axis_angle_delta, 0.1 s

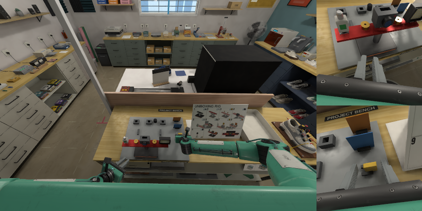R 547 -171 67, 75 -2 -66, -3 -100 0, 52. L 314 199 167, 70 -33 -64, -44 -90 -1, 14. Base. Head 1 47. Camera 134 2 849, 68 1 -73, 2 -100 0

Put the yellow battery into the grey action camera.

right position: 1.0 0.0 -1.2
left position: 0.0 0.0 0.0
base: 0.0 0.0 0.0
head: 0.0 -0.1
